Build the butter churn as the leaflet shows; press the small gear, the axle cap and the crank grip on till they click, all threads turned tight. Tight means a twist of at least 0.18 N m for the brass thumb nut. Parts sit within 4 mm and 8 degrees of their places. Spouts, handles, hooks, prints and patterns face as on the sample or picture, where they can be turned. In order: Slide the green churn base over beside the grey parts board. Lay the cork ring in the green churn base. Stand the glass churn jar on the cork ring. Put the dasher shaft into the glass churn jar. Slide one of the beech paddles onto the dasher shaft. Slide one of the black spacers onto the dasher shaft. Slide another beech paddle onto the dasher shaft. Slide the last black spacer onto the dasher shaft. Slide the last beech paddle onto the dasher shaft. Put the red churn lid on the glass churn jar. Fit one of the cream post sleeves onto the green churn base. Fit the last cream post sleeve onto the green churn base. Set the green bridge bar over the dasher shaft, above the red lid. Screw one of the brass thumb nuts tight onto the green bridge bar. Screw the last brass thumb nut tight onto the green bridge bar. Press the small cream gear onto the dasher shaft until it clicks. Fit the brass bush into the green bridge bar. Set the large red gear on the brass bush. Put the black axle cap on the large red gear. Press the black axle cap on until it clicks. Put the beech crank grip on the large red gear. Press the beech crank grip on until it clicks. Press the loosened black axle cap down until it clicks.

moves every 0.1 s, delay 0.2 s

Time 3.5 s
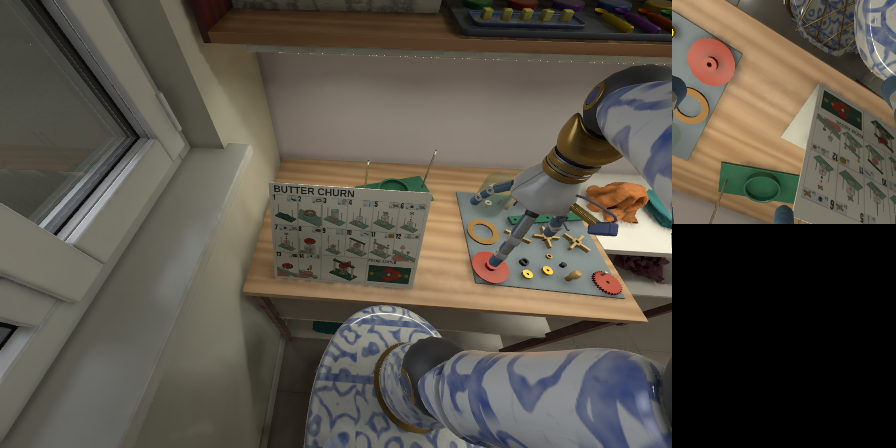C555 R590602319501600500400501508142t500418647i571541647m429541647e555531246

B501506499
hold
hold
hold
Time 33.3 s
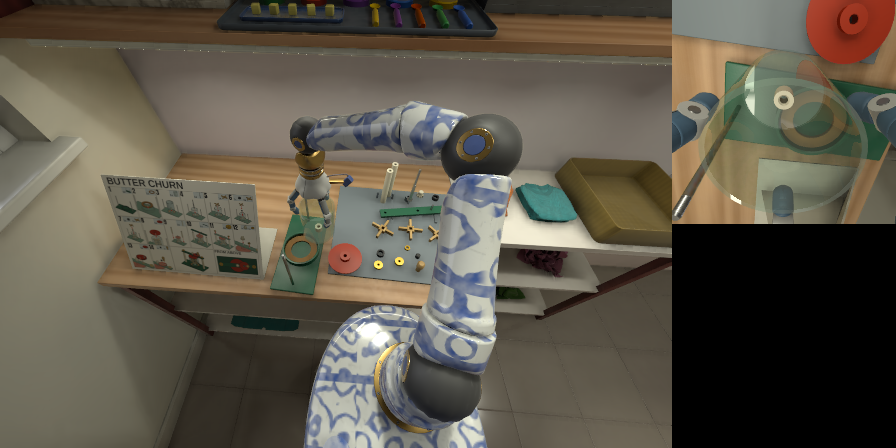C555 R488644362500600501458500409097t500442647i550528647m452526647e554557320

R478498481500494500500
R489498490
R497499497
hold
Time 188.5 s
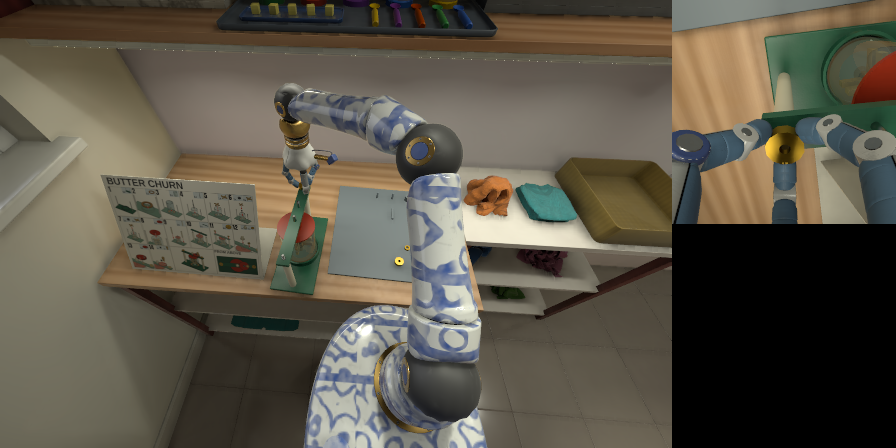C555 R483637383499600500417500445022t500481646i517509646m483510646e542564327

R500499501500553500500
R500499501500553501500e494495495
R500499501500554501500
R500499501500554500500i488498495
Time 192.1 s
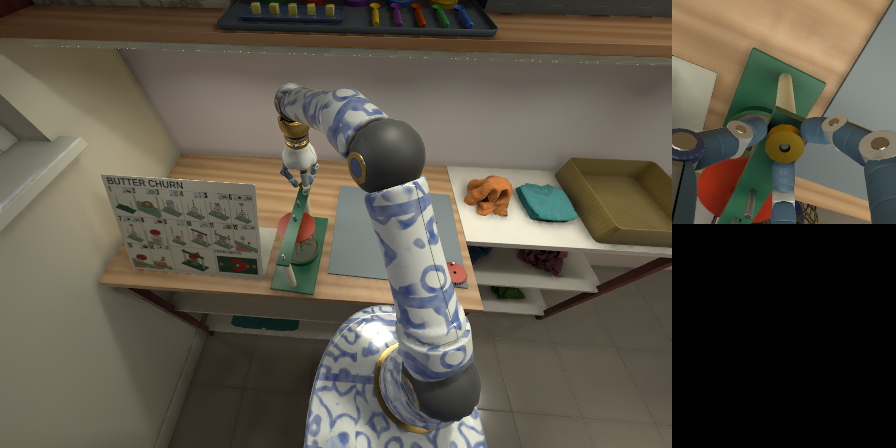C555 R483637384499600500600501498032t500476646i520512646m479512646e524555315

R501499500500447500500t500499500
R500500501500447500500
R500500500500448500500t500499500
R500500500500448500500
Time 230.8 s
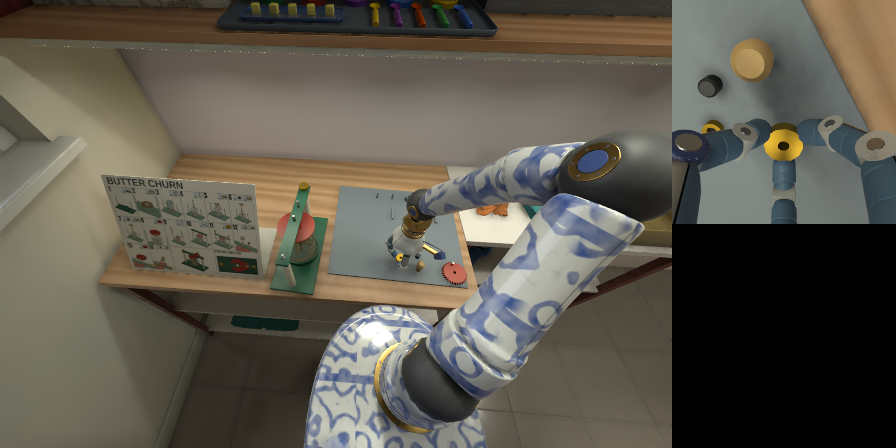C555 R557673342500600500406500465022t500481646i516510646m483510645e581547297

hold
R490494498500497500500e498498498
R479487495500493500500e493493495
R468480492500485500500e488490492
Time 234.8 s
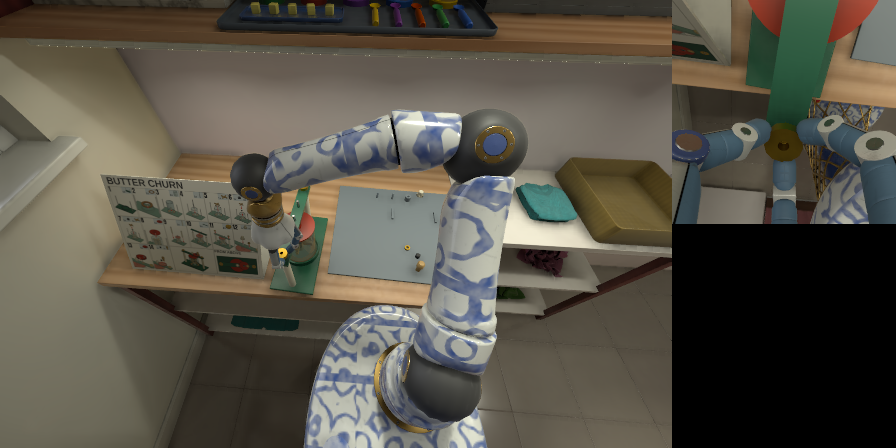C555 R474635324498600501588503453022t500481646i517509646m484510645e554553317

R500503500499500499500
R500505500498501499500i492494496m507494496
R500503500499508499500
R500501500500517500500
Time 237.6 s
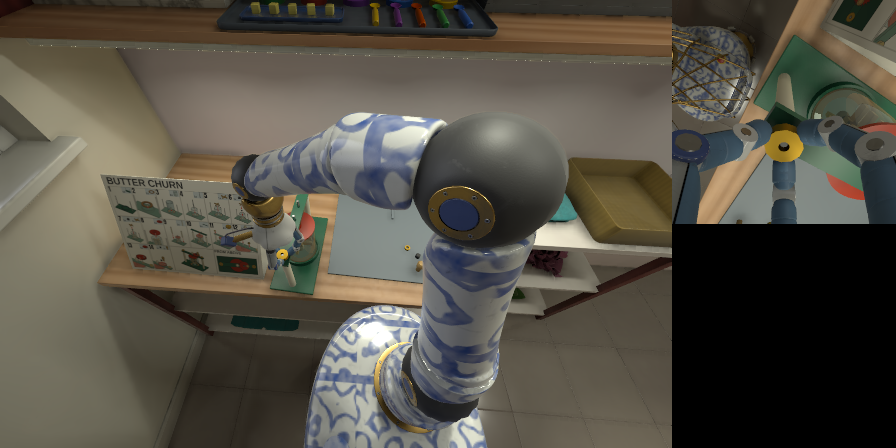C555 R474636325499600499530501595022t500482645i517510646m483511646e533534283

R499500498500553499500t500507497i492494496
R499500499499553500500
R499500499499553500500
R499500499500553500500
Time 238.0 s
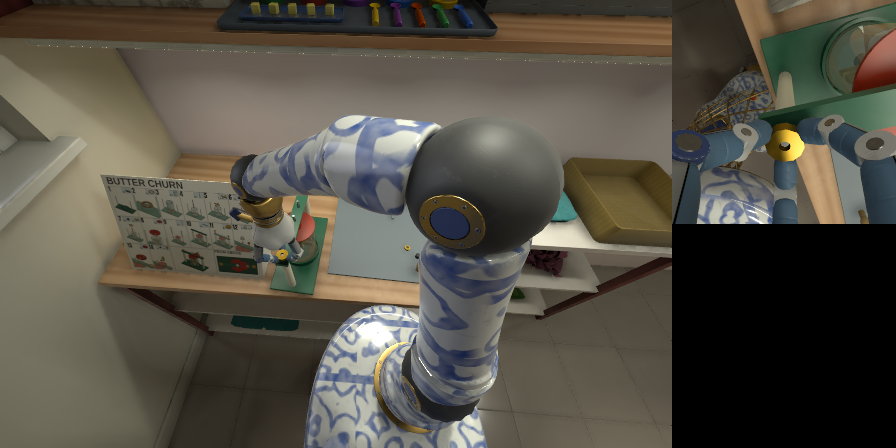C555 R474636325499600499594501534022t500482645i517510646m484511646e531534281

R499500499500554500500
R499500499500550500500i490494496m506492496
R499500499500530500500
R499500499500510500500
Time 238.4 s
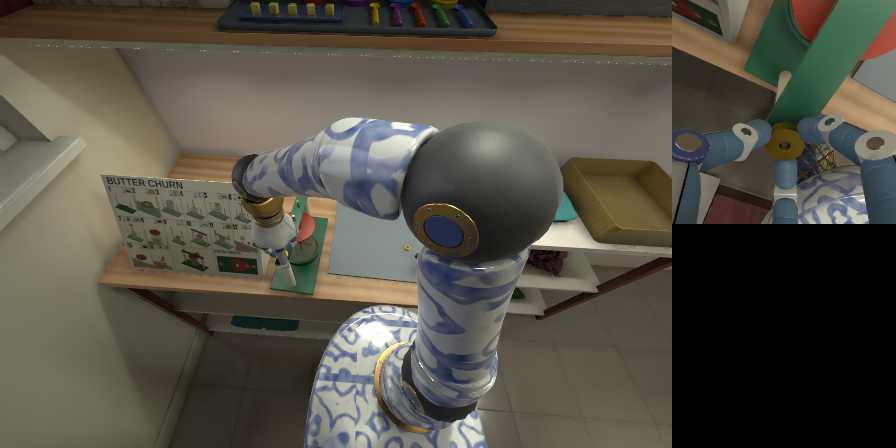C555 R474636325499600500592501462022t500481645i518509646m484510646e530534279

hold
hold
Rt500505498i492496496m504494497
R499500499500498500500t500502499i497499499m502498499
R499501499500493500500t500499500i501500500m499500500
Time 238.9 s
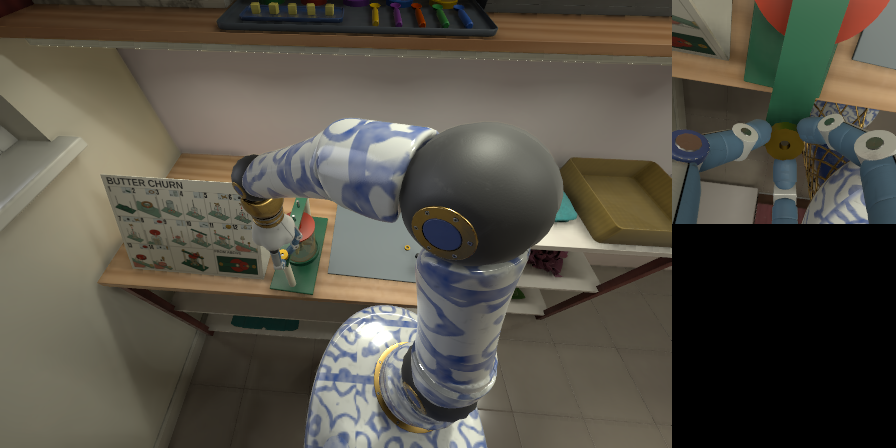C555 R474636325499600500591501458022t500481645i518509646m484510646e530534279

R500501499500485500500t500499500i501500500m499501500
R500501500500468500500t500498500i501500500m498501500
R500501500500453500500t500498500i502501500m498501500
R500500500500448501500t500497500i503501500m497502500e505500507
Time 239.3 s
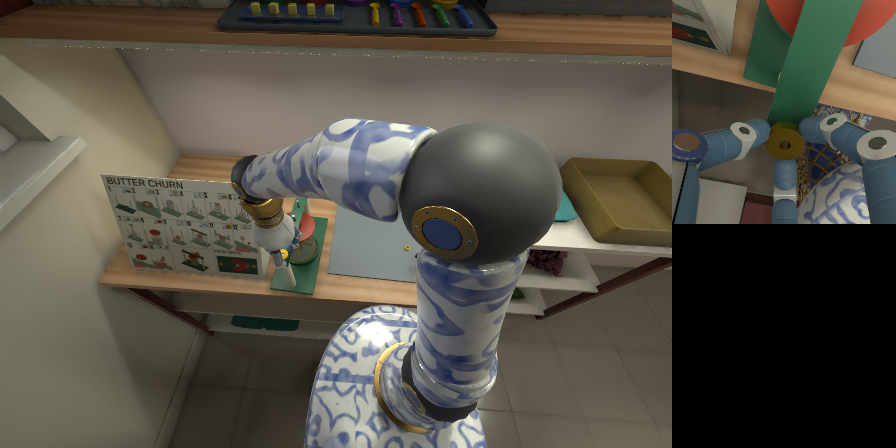C555 R474636325499600500599501484026t500479646i519511647m483511646e530534280

R500500500500446501500i503501500
R500500500500446500500t500498500i502501500m497501500
R500500500500446500500t500498501i501501500m497501501
R500500500500447501500m498500501
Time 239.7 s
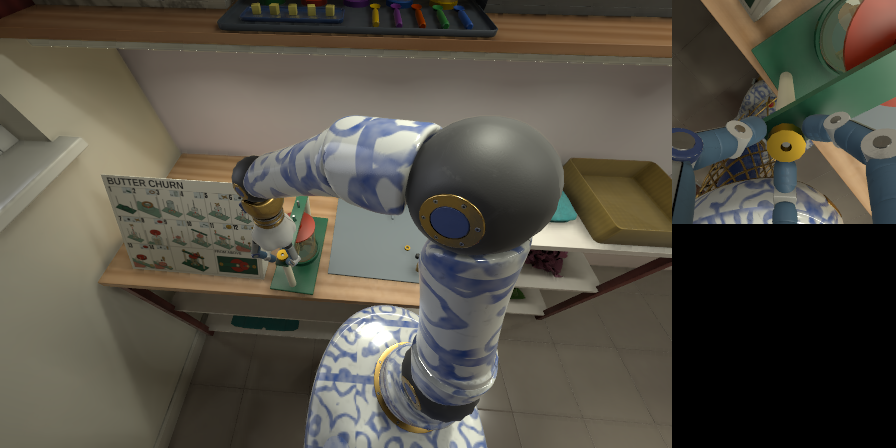C555 R474637324499600500585501553032t500476646i522512647m480513646e532534282

R501500500500447501500
R501500500500446500500t500499500
R500500500500446500500
R500500500500446501500
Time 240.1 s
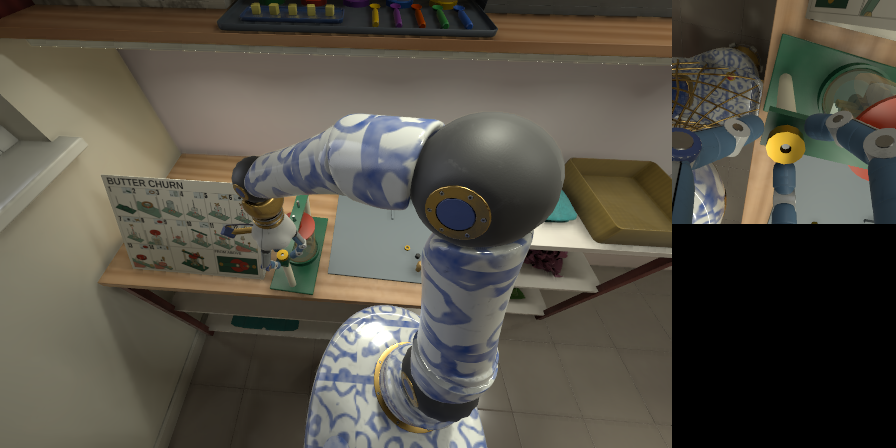C555 R474637324499600499519501598035t500474647i523513647m478513647e534535284

R500500500500447501500
R500500500500446500500
R500500500500446500500e507503509
R501500500500446500500
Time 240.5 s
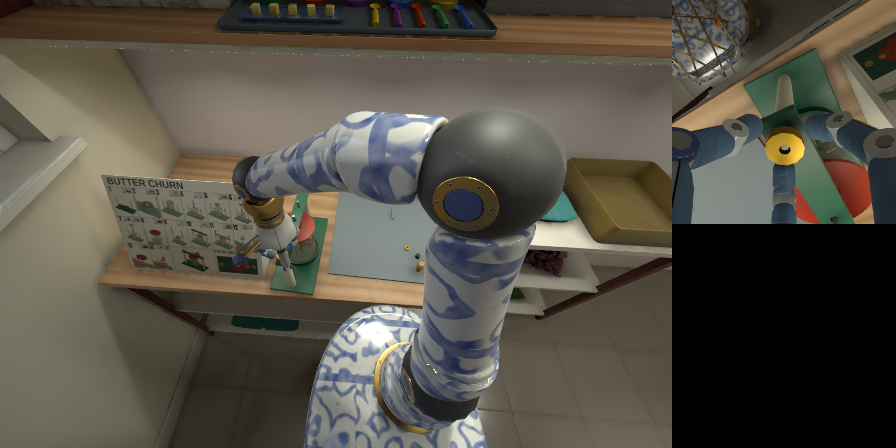C555 R474637324499600499441500580036t500474647i523513647m478513647e535535286

R501499501501446500500
R500500500500446501500
R500500500500447500500
R500500501500447500500e509505515
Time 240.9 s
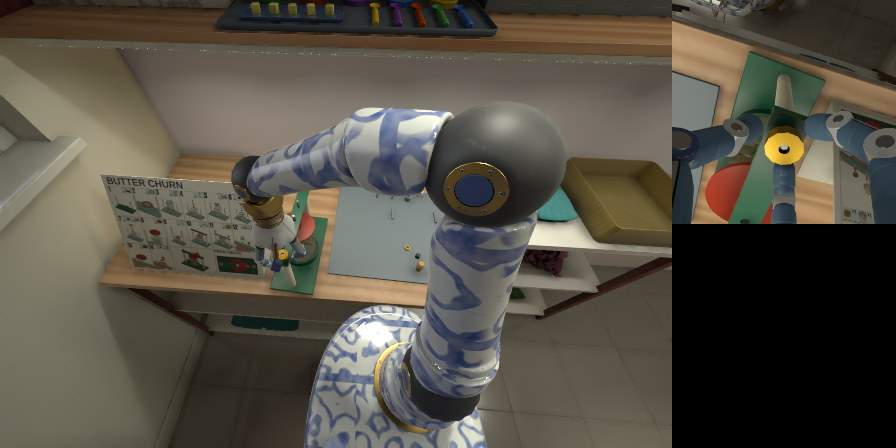C555 R474637325499600500401499510036t500474647i523513647m478513647e539536290

R500500500500447500500
R501500500500446500500
R500500500500446500500
R500500500500446501500e513511520
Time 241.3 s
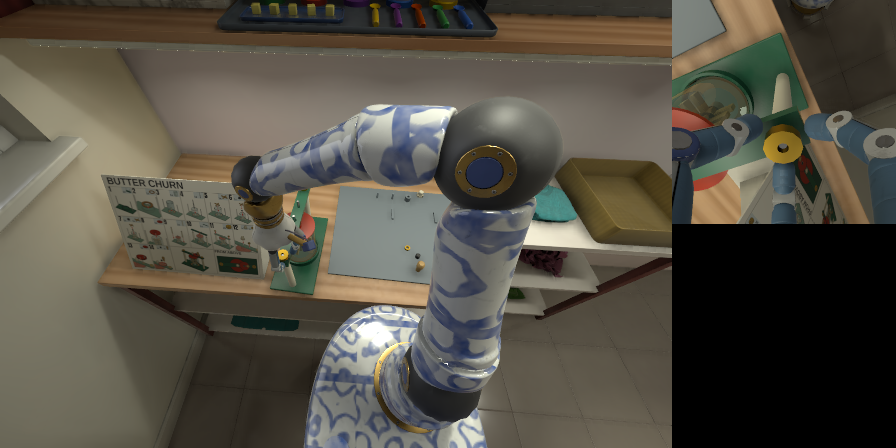C555 R474637324499600499433499426036t500474647i523513647m478513647e542539296

R500500500500447501500
R501500500500447500500
R500500500500446500500
R500500500500447500500
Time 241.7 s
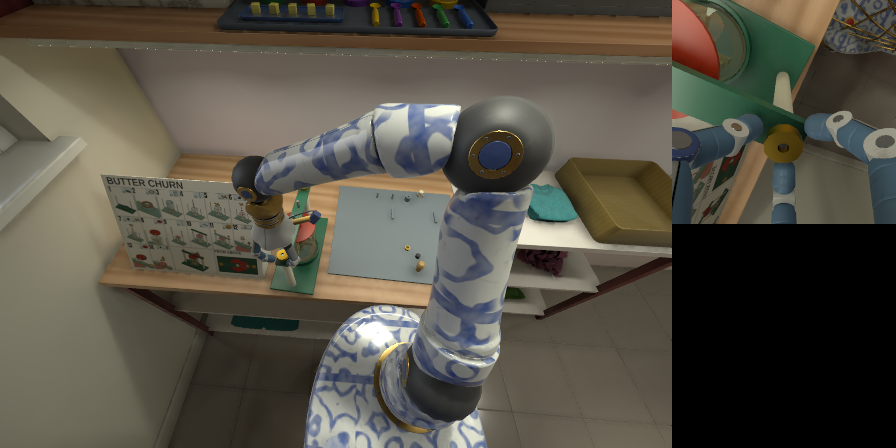C555 R474637324499600499499499400036t500474647i523513647m478513647e548544306

R500500500500447500500
R500500500500446500500
R500500501500449501500t500503500i498499500m502499500
R500500500500463501500t500505500i496498500m504497500
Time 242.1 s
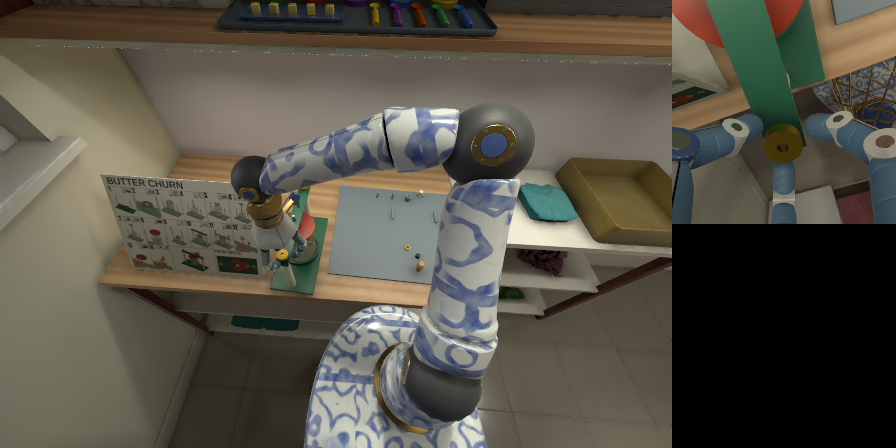C555 R474637324499600499573500431036t500474647i523513647m478513647e552552316

R500500499500478500500t500505500i496498500m504497500
R500500500t500505500i496498500m505497500
R500500500500500500500t500501499i498499499m502499499
R500500500500508500500t500504498i494497497m506497497
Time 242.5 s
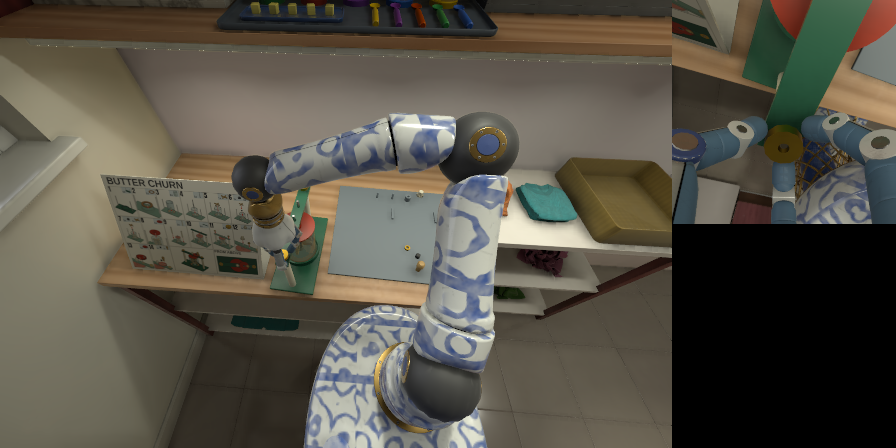C555 R474637324499600499597501474026t500479647i519511647m482510647e554556320

R500500500500517500500t500507497i491495496m510495495
R500500500500532500500i491495496
R500499500500545500500m508494496
R500499500500550500500m508493496e492482481
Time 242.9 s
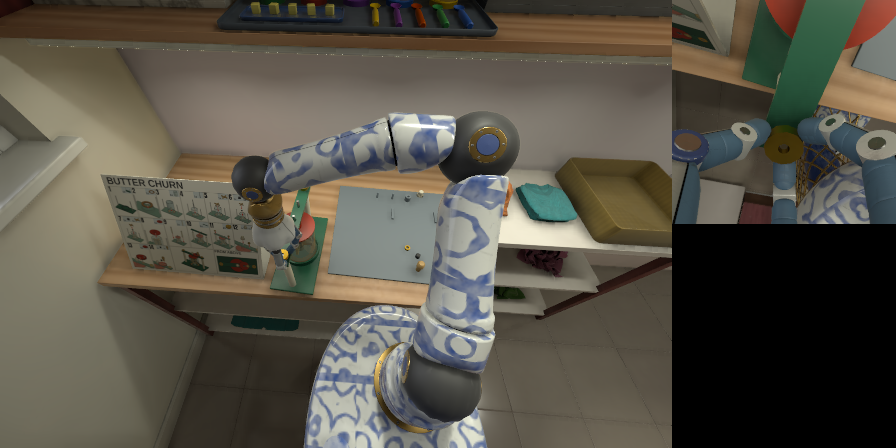C555 R474637324499600499585501448023t500481646i517510646m483511646e553553317

R500499500500551500500t500507497i490495496m509493495
R500499500500552499500
R500499499500552499500
R500499500500551500500
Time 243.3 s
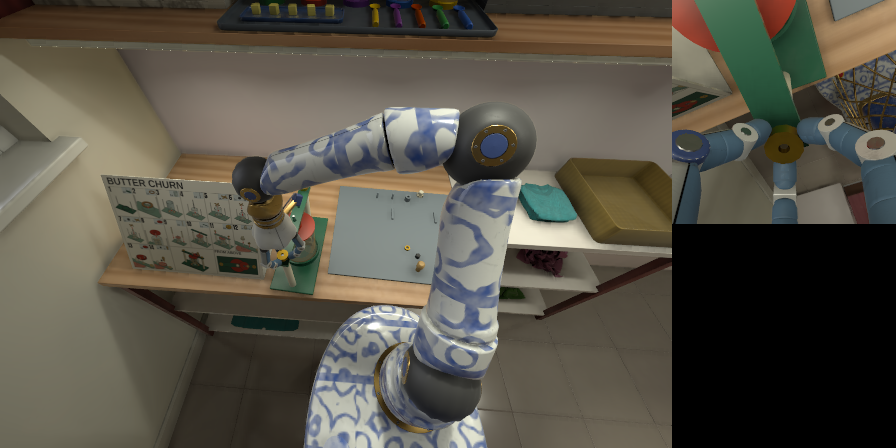C555 R474637324499600499533500406022t500481646i517509646m484510646e549545307

R500499500500551500500
R500499500500551500500
R500499499500551500500i490496496m508492496
R500499499500551500500
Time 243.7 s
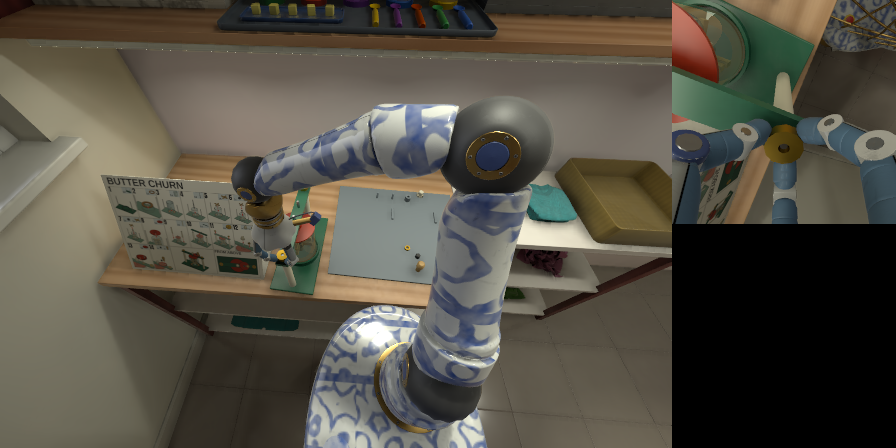C555 R474637325499600499447499415022t500481646i517509646m484510646e544540298

R500499500500551500500
R500499500500551500500
R500499500500551500500
R500499500499551500500
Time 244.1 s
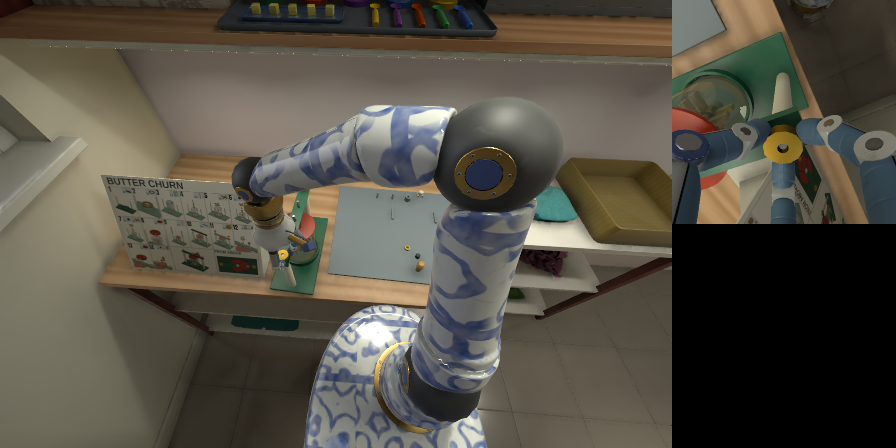C555 R474637325499600500405499468022t500481646i517510646m483509646e539537291

R500499499499551500500
R500499499500551499500
R500499499500551499500
R501499499500551500500
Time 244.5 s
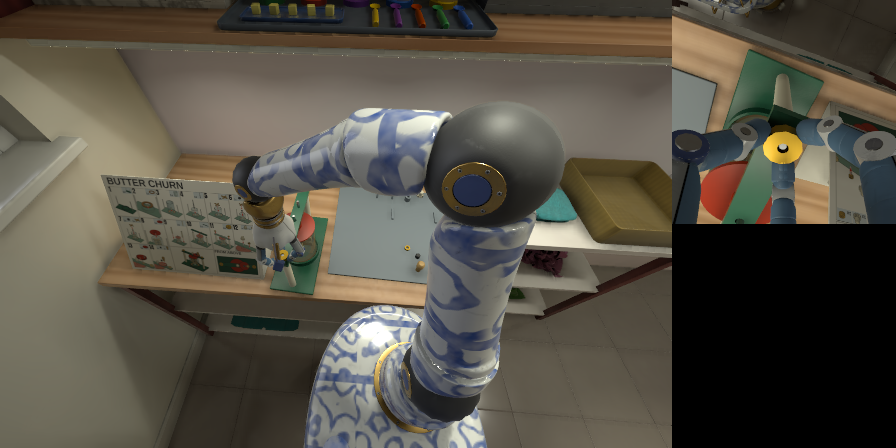C555 R474637324499600499411499545022t500481646i516510646m483509646e536535287

R501499499500551500500
R500499499499551500500
R500498499499552500500
R500498499500552499500
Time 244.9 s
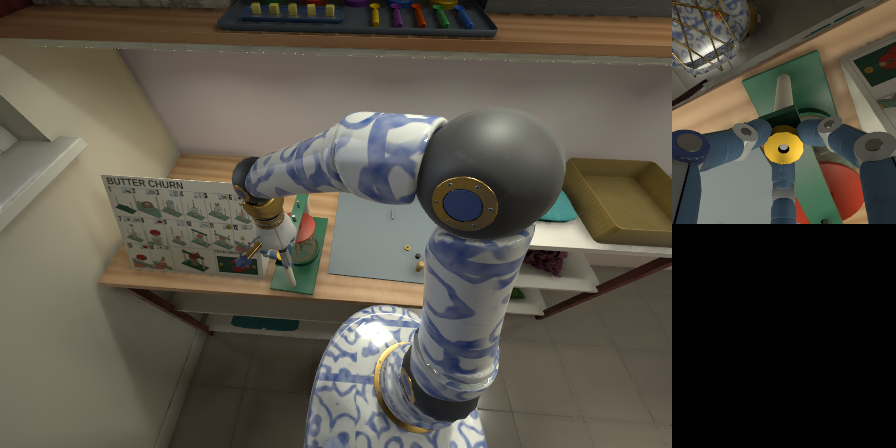C555 R474637325499600500468500595022t500481646i516510646m483510646e534535284

R500499499500551499500
R500499499500551500500
R500498499500551500500
R500498499500551500500i492494495
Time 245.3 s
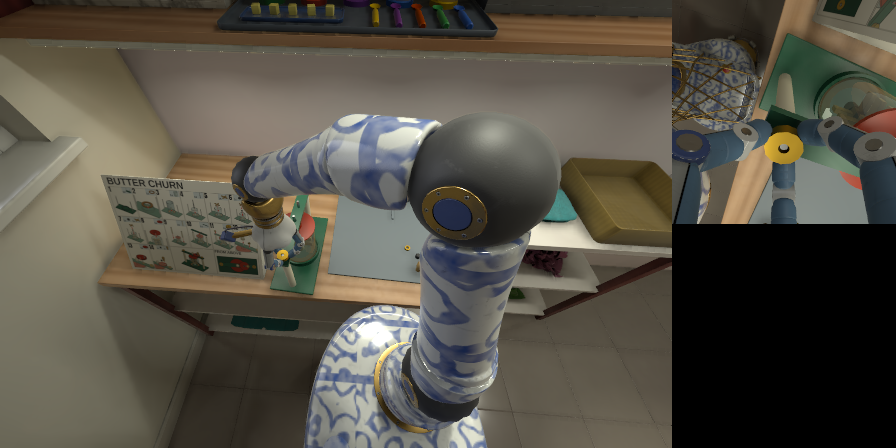C555 R474637325499600499546501589022t500481646i516510646m483510646e532534282

R500499499499551500500
R500498498499551500500
R499498499500551499500
R499498499500551499500
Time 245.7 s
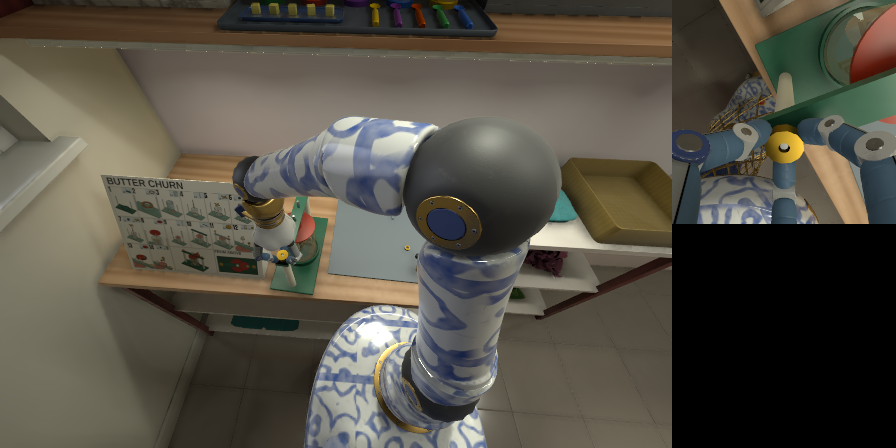C555 R474637324499600499598502520023t500481646i517510646m484510646e531534281

R499498499500548500500
R500498499500530500500i489495495
hold
hold
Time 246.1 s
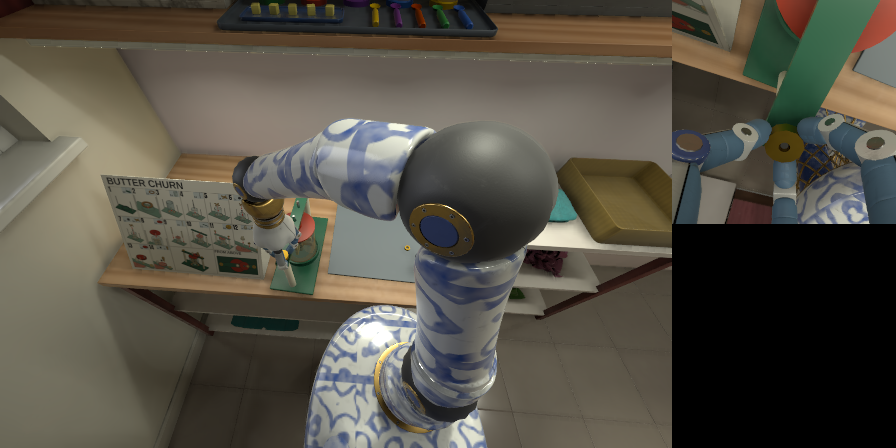C555 R474637325499600499591501459022t500481646i518509646m484510646e530534279

hold
Rt500504499i494498498m504496498
R499498499500497500500t500501500i500500501m501500500
R500499499500492500500t500499500i501500500m499500500
R500500500500485500500t500498499i501501499m498501499
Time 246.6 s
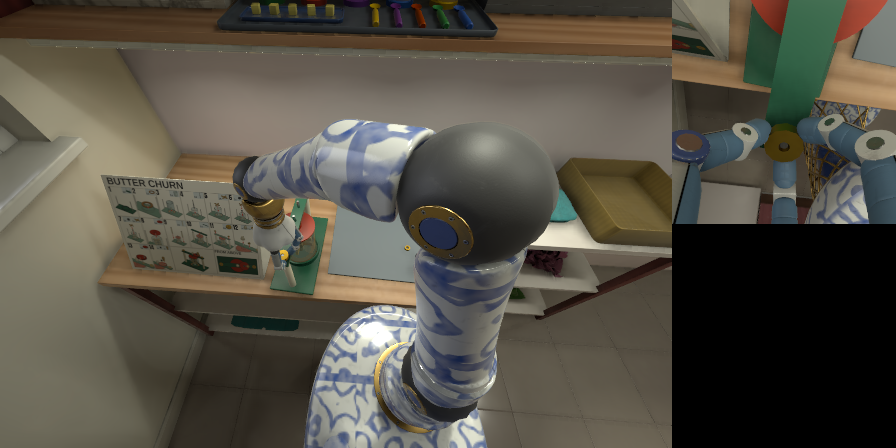C555 R474637324499600499590501457024t500480646i519510647m484510647e530534279

R500500500500469500500t500498499i501501499
R500500500500453501500t500497500i502501499m497502500
R500500500500447501500t500497500i503501499m497502500e506501505
R501500500501446500500i502501500m496502500
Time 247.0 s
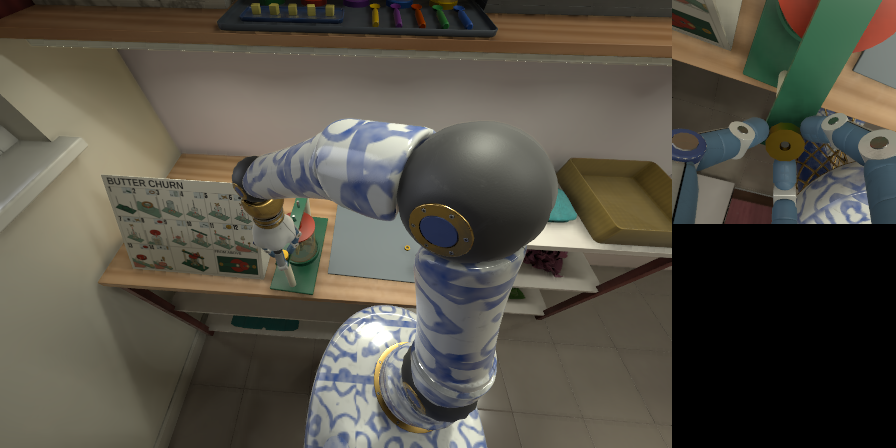C555 R474637324499600499600501502029t500478646i520511646m482511646e531534280

R501500500501447500500t500498501
R500500500500446501500i501501501m498501501
R500500500500446501500
R500500500500446500500t500499500
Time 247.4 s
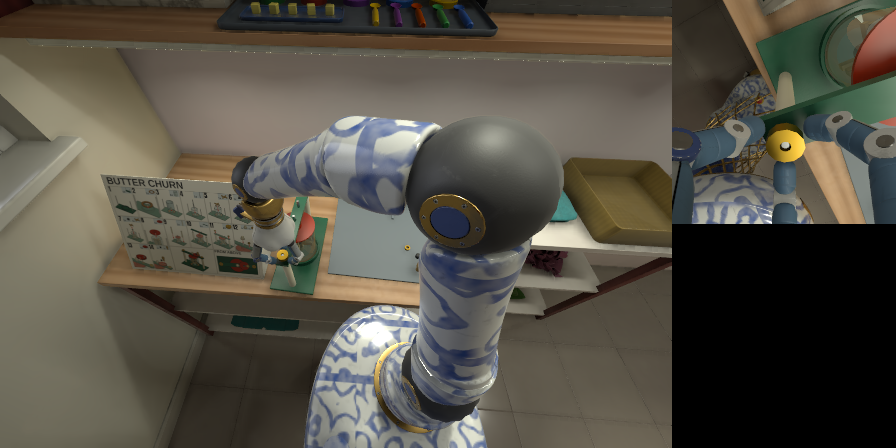C555 R474637324499600500574501568035t500475646i522512646m478513646e532534282

R500500500500446500500
R500500501500447500500
R501500500500447500500e506501508
R501500500500446500500
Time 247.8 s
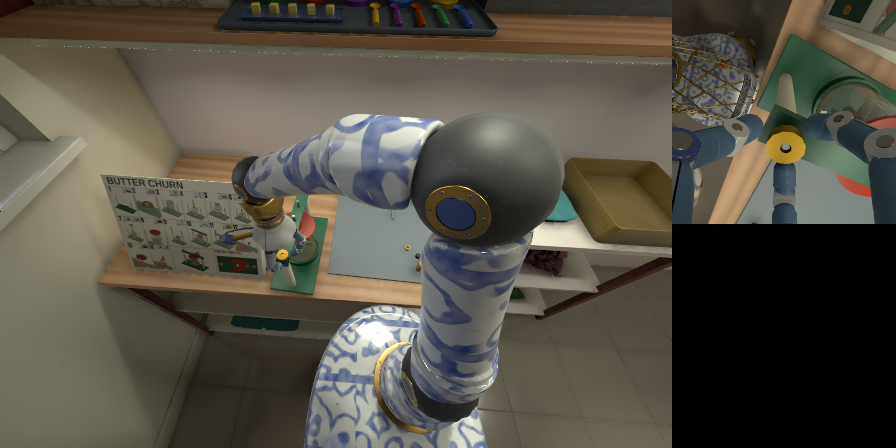C555 R474637325499600499500501600036t500474647i523513647m477514647e534535284

R500500500500446501500
R500500500500446501500
R500500500500446500500
R500500500500446500500
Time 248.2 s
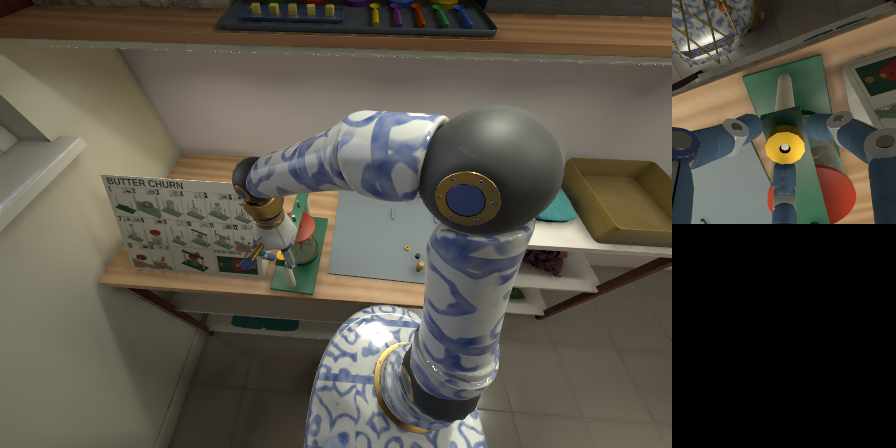C555 R474637324498600499419499559036t500474647i523513647m477514647e536535287

R500500500500447500500
R501499500500447500500e509504512
R500499500500446500500
R500500501500446500500
